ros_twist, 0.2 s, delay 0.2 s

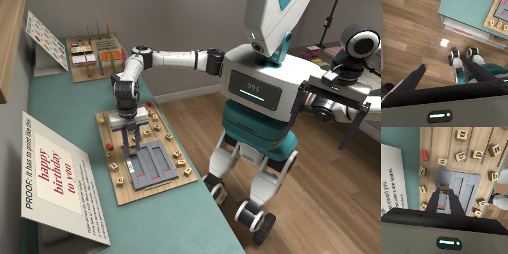R 503 -276 81, -1 0 -100, -90 45 0, 29. L 280 265 335, 0 0 -100, 0 -100 0, 128. Base. Camera 928 330 779, -61 -48 -63, -64 76 5

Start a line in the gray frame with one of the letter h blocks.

right_twist: {linear: {x: 0.000, y: 0.002, z: -0.021}, angular: {x: 0.00, y: 0.00, z: 0.00}}
right_gripper: {position: 0.000}
left_twist: {linear: {x: 0.000, y: 0.000, z: 0.000}, angular: {x: 0.00, y: 0.00, z: 0.00}}
left_gripper: {position: 0.128}
cmd_vel: {linear: {x: 0.000, y: 0.000}, angular: {z: 0.00}}
